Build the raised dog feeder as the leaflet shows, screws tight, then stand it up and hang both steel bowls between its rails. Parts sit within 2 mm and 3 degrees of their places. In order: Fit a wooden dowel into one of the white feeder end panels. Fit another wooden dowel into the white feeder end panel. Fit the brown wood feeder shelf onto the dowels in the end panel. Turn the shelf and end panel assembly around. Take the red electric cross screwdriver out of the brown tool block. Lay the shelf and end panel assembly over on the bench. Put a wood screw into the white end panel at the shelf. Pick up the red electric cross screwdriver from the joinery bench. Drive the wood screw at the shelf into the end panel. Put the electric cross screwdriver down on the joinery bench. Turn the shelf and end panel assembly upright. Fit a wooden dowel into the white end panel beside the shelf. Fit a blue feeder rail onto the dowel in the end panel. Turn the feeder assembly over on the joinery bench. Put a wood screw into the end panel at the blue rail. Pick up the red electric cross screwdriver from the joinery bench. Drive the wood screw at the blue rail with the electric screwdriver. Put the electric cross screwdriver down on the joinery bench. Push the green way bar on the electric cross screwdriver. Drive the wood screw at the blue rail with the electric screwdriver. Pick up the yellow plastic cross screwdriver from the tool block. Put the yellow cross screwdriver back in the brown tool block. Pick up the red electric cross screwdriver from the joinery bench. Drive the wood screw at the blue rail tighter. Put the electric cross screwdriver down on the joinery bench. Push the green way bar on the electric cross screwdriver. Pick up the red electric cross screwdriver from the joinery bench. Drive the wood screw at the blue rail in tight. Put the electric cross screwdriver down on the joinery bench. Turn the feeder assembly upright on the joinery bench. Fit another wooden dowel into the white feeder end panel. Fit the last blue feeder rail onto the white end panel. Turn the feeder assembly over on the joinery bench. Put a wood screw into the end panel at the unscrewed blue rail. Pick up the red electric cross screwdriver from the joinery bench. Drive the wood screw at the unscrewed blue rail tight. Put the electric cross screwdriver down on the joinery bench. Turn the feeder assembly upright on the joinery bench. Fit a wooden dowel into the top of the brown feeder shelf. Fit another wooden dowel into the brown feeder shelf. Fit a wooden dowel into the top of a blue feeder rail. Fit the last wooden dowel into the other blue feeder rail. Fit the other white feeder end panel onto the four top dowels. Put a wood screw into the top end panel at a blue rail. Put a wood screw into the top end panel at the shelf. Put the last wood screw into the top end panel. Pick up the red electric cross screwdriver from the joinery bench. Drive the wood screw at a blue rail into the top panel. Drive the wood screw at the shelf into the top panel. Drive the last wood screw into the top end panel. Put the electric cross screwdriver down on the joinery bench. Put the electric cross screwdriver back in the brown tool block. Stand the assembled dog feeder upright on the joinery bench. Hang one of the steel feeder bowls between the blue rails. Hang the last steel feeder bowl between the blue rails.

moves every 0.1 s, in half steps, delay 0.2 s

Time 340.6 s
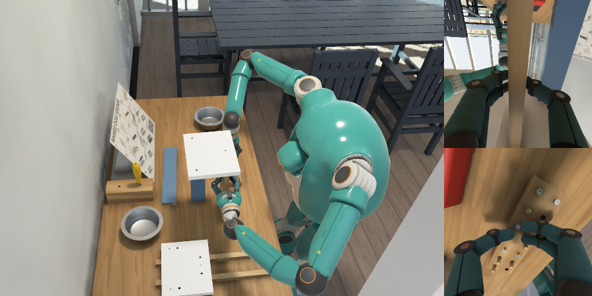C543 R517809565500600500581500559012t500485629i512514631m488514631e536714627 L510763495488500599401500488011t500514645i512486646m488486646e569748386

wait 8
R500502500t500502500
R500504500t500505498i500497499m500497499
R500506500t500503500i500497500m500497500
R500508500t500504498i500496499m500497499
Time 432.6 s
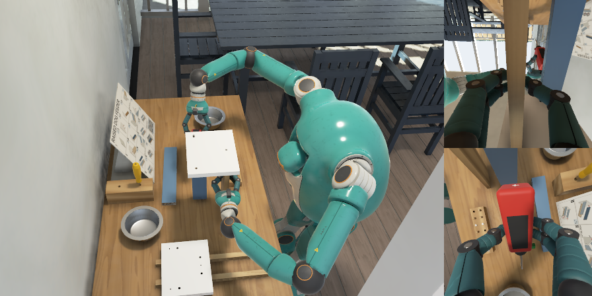C543 R480754550496589456400498505035t500475645i512527647m488527646e537710628 L510763496493502600400497493011t500514645i512485646m488486646e567747387

R499388448461498504500 L499502498
R501388447460498502500
R499388448457500502500
R498386447454502502500
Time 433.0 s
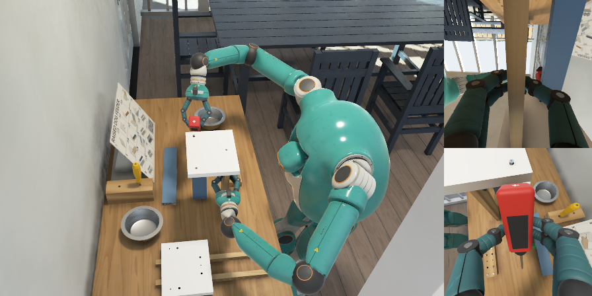C543 R480729539495572431400498504035t500475645i512527647m488527646e537708627 L510763496493502600400497493011t500514645i512485646m488486646e567747387

R497388448453502500500e490502490
R497390448453502500500
R497398452454504499500
R498416460462504498500
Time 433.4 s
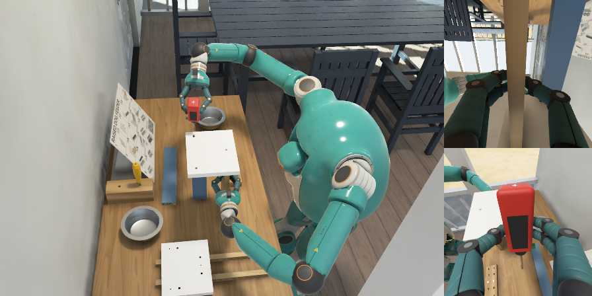C543 R480707528495549413400499506035t500475645i512527647m488527646e535708625 L510763496493502600400497493011t500514645i512485646m488486646e567747387

R499434471470502500500
R499456481480502500500
R499476488488502501500
R500488493496500501500
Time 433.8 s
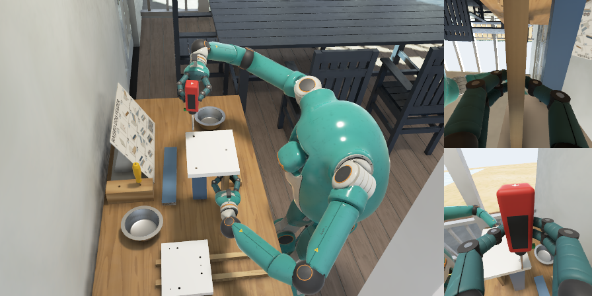C543 R480688519493523403400502508035t500475645i512527647m488527646e532710622 L510763496493502600400497493011t500514645i512485646m488486646e567747387

hold
hold
R498500501498500501500
hold
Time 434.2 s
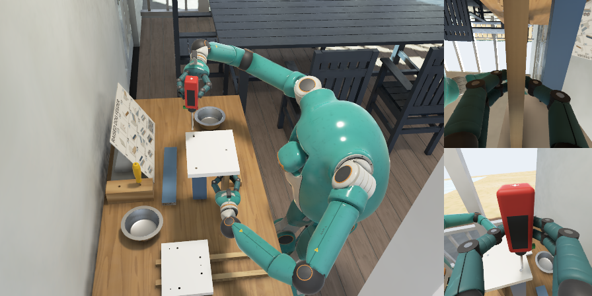C543 R480684518492518402400502508035t500475645i512527647m488527646e531711621 L510763496493502600400497493011t500514645i512485646m488486646e567747387

hold
hold
R500502497
R502504496500500497500
R501510494
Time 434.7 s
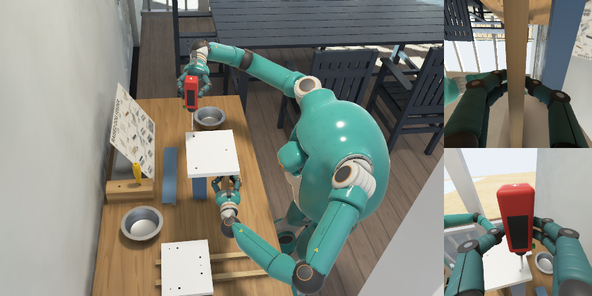C543 R480685518492517402400502508035t500475645i512527647m488527646e531711621 L510763496493502600400497493011t500514645i512485646m488486646e567747387

R502512493502500499500
R502512493
R501508494502500499500
R499508496
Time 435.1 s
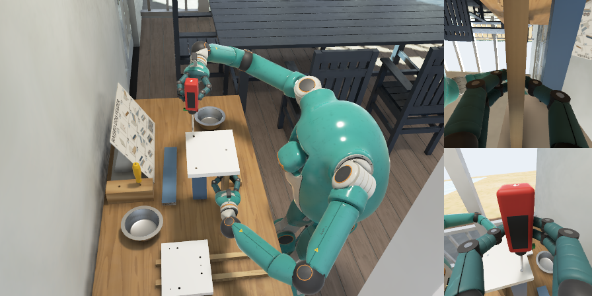C543 R480687517493518402400503508035t500475645i512527647m488527646e531712621 L510763496493502600400497493011t500514645i512485646m488486646e567747387

R499506496
R500508497
R500508497
R499508498t500537481i500467486m500467487
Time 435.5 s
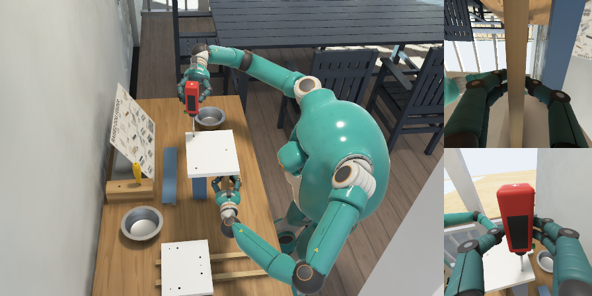C543 R480688516493519402400503508035t500475645i512527647m488527646e531712621 L510763496493502600400497493011t500514645i512485646m488486646e567747387

R499508498
R500512500
R500514500
R498516501
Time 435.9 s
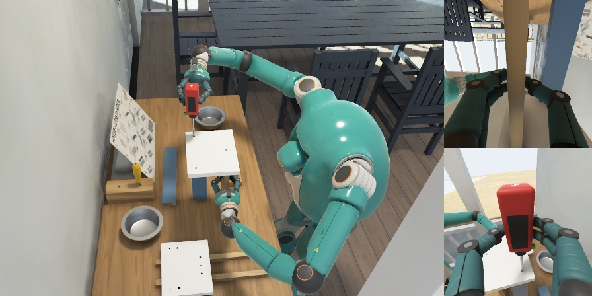C543 R480690515493518402400503508035t500475645i512527647m488527646e531713621 L510763496493502600400497493011t500514645i512485646m488486646e567747387

hold
hold
hold
R494516499
